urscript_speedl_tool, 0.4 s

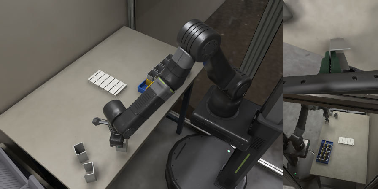R -88 888 496, 1 100 -1, 14 0 99, 2. Base. Camera 960, 0 75 66, 100 0 0

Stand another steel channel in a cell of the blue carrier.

speedl(in_tool([-0.014, 0.035, -0.202, -0.02, 0.00, 0.21]), a=5)
rq_move(255)
set_base([0.000, 0.000, 0.000])
